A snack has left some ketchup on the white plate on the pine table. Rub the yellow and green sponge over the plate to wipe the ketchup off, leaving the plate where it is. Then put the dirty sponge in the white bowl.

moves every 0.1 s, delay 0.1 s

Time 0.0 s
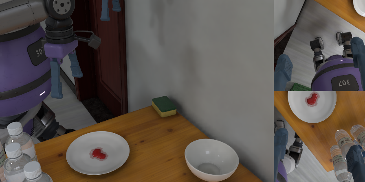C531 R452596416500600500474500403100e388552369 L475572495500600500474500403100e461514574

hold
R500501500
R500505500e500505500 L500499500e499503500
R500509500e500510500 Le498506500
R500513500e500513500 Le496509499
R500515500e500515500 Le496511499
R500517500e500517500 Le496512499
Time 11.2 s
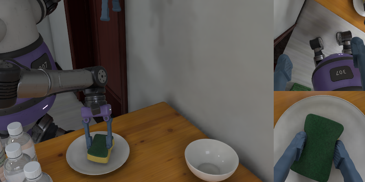C531 R469655422509586449401514507044e421579390 L475572495500600500474500403100e457525573

R507511499
R500510498500500500500
R499506495
R497504490
R496503487
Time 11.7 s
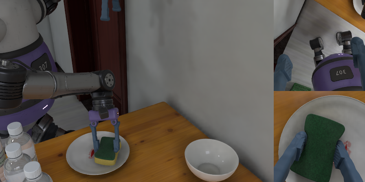C531 R474658421509586449401514507044e422581392 L475572495500600500474500403100e457525573

R497502499
R500502513
R501502520
R500502519
R497502505e502497502
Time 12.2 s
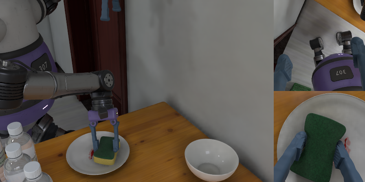C531 R473659423509585449401514507044e423581393 L475572495500600500474500403100e457525573

R494500490
R488493487
R483487493
R477489502
R474497509
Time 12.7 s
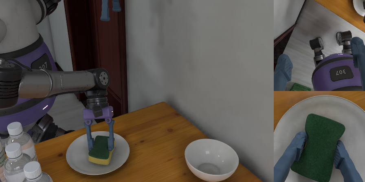C531 R468656422509586449401514507044e420578389 L475572495500600500474500403100e457525573

R482506507
R493512502
R499511502
R501506505
R502503510
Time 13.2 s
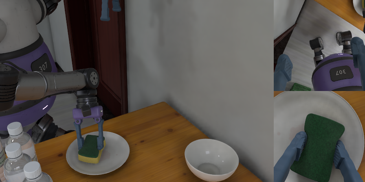C531 R461658424509586449401514507044e420580388 L475572495500600500474500403100e457525573

R503502512
R502502501
R499502487
R498502479
R499502480
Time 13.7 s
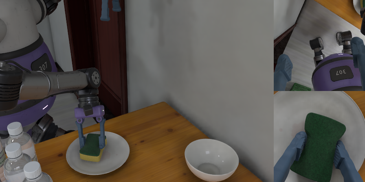C531 R462659425509586449401514507044e420580389 L475572495500600500474500403100e457525573

R503501495
R507501512
R510501521
R510501521
R507501503
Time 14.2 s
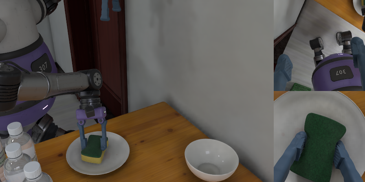C531 R464659425509585449401514507044e421581390 L475572495500600500474500403100e457525573

R504501484
R503501473
R503502475
R505502494
R508501514
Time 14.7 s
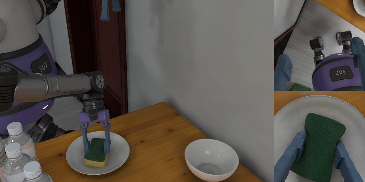C531 R467659419509586449401514507044e419580387 L475572495500600500474500403100e457525573

R508501524
R505501523
R498501505
R493502488
R494502487
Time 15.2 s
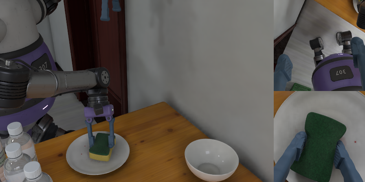C531 R469659426509585449401514507044e423581392 L475572495500600500474500403100e457525573

hold
hold
hold
hold
R498493499
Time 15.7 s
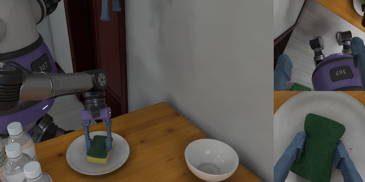C531 R467659423509586449401514507044e421581390 L475572495500600500474500403100e457525573

R494485500e497488496 Le500500501
R484487504
R475495509
R479504507
R488509503
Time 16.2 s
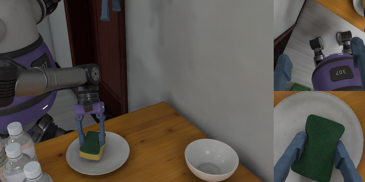C531 R461654425509586449401514507044e419578388 L475572495500600500474500403100e457525573

R495510500
R499509500
R501505497
R503503495
R509502500
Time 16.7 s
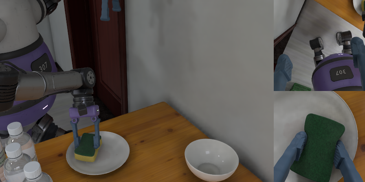C531 R458658426509586449401514507044e419580388 L475572495500600500474500403100e457525573

R515502505
R519502499
R519502491
R512502491
hold
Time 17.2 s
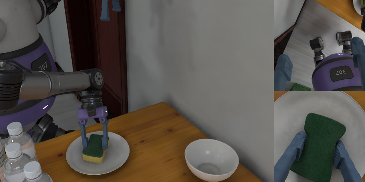C531 R465659424508586449401514507044e421580390 L475572495500600500474500403100e457525573

hold
hold
R501490499
R502478499
R511469497500497500500
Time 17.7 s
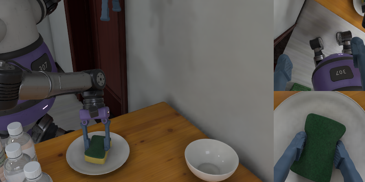C531 R466657423509586449401514507044e421579390 L475572495500600500474500403100e457525573

R521466495499492499500
R535473492497487498500
R545484490496483498500
R550489488496482498500
R550491488496481497500
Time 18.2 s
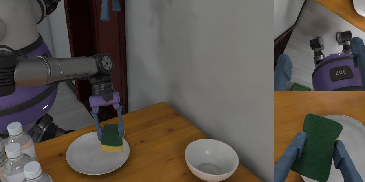C531 R481643420520584449402516488044e421572390 L475572495500600500474500403100e457525573

R550491489495481497500
R551491489495481497500e507495509
R551492489496481497500
R551493489496481497500
R550495489496481497500
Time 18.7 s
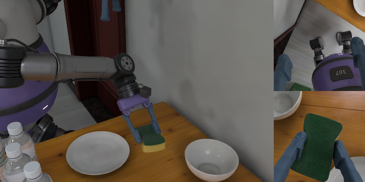C531 R509638414540578453413517454044e425570395 L475572495500600500474500403100e457526573

R550497489496480497500
R551498489496480497500
R551499489496481497500
R550500491496481497500
R546502491496482497500
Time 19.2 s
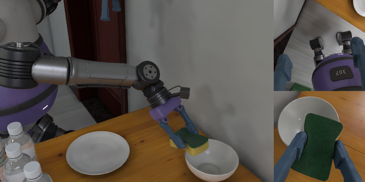C531 R536636408558573465435516425044e431575403 L475572495500600500474500403100e457525573

R532508493497487498500
R517514496499493498500
R507510499
hold
hold
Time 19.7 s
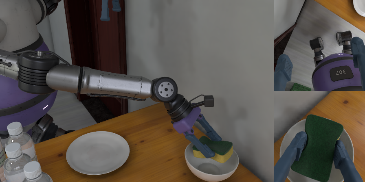C531 R551640405566570475452514414044e436584413 L475572495500600500474500403100e457525573

hold
R500510500
R500519500
R500523500
R500521500
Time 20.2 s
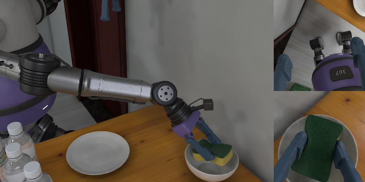C531 R551644405567570475452514413044e436587414 L475572495500600500474500403100e457526573

R500519501
R500515500
R500509500
R500503500
hold
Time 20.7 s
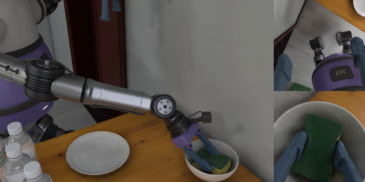C531 R551653405567570475452514414044e437593418 L475572495500600500474500403100e457525573

hold
R500501500500500500532
hold
hold
hold
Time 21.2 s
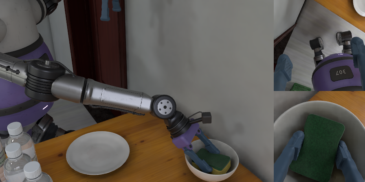C531 R551653405567570475452514414062e437593418 L475572495500600500474500403100e457526573

hold
hold
R499493500
R496483502
R491470503
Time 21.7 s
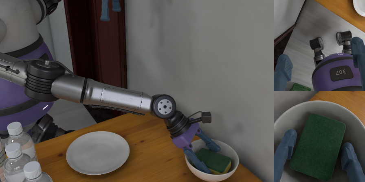C531 R551652405567570475452514413076e437592417 L475572495500600500474500403100e457526573

R486459505
R482454507
R479453508
R481460507
R486470505
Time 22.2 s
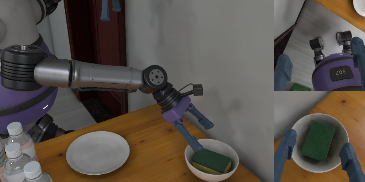C531 R543630408567570474452514413076e430575402 L475572495500600500474500403100e457526573

R491482503
hold
hold
hold
hold
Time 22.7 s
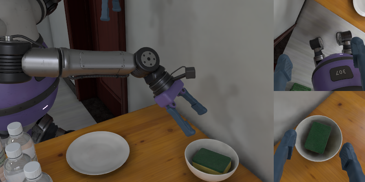C531 R539622409567570475452514413076e427569398 L475572495500600500474500403100e457526573

hold
hold
hold
hold
hold
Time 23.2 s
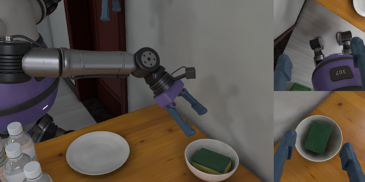C531 R539622409567570475452514413076e427569398 L475572495500600500474500403100e457526573

hold
hold
hold
hold
hold
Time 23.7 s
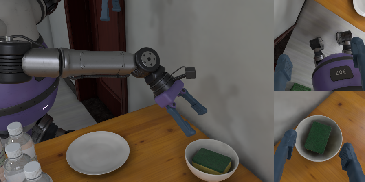C531 R539622409567570475452514413076e427569398 L475572495500600500474500403100e457525573

hold
hold
hold
hold
hold
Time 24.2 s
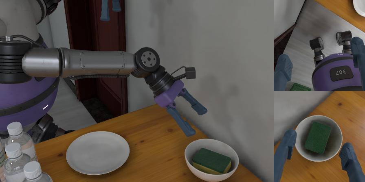C531 R539622410567570475452514413076e427569398 L475572495500600500474500403100e457526573

done
